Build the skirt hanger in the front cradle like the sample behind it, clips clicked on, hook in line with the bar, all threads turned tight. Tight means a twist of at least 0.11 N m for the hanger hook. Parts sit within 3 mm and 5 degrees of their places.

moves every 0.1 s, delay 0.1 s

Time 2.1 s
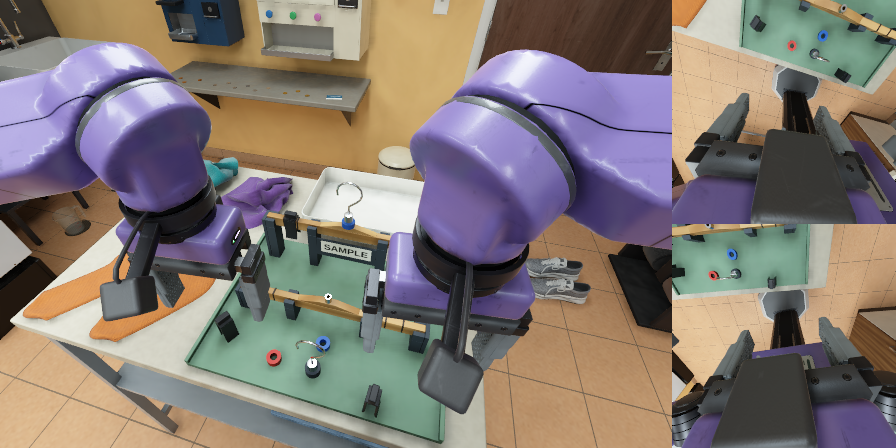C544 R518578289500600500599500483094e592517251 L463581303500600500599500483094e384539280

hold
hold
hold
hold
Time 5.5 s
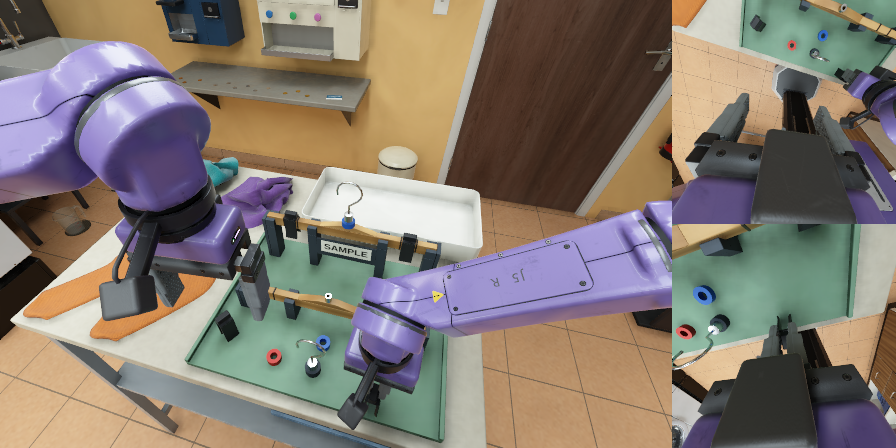C544 R512635300500600501594500465011e579533280 L463581303500600500599500483094e383539279

R500500500
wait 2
R503487506500508500500e503493494
R505475512500516500500e507489489
R508468521500529500500e509488486
R510470527500539501500e508491488
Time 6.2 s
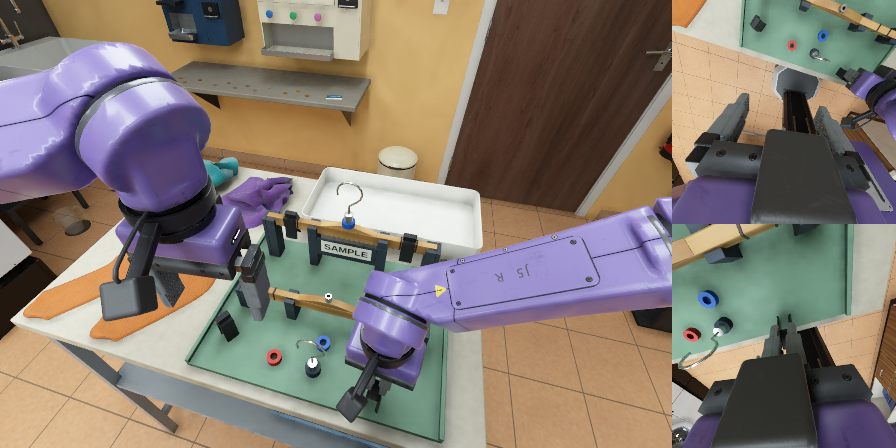C544 R513631302500600501590500456011e581531278 L463581303500600500599500483094e383539279

R512474532500546501500e505493490
R514477535500549500500e502494493
R514479535500549500500e499495495
R514480535500549500500e497495496
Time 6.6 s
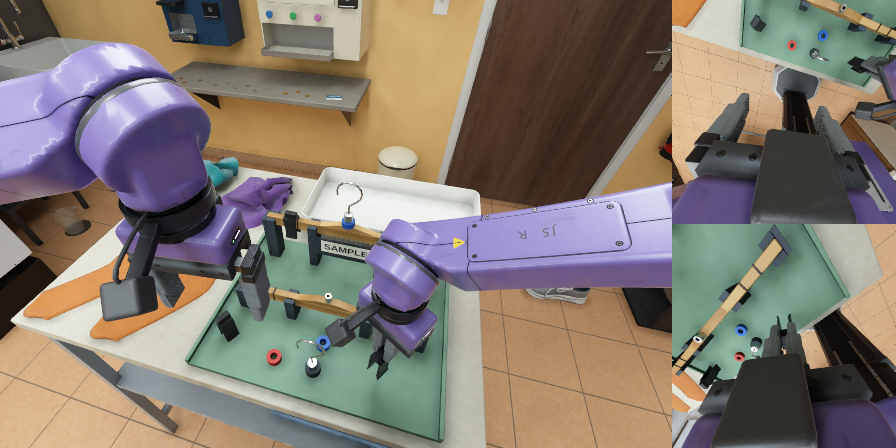C544 R517622312500600500556500417011e582528275 L463581303500600500599500483094e383539279

R513481534500549500500e495495498
R513483534500548500500e493496500
R512490532500545500500e492499503
R511499528500539500500
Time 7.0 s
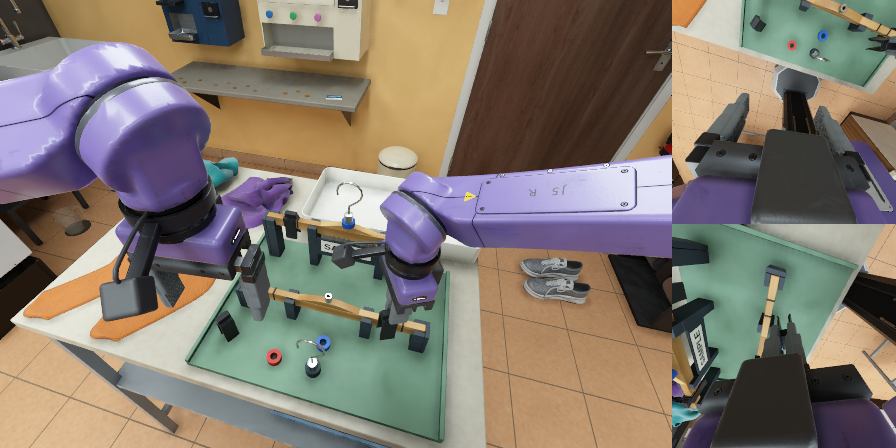C544 R521616324500600500503500400011e580527275 L463581303500600500599500483094e383539279

R507509519500527500500
R504516510
R501514503
R501508500
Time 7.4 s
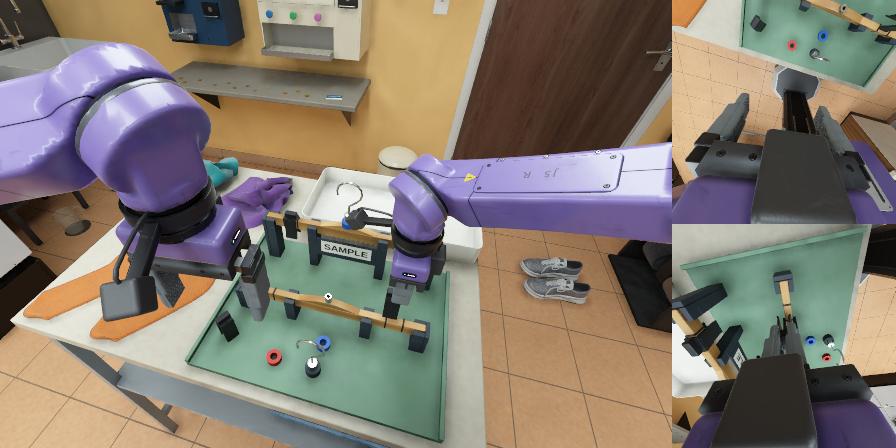C544 R524619330500600500473500404011e579529277 L463581303500600500599500483094e383539279

hold
hold
hold
hold
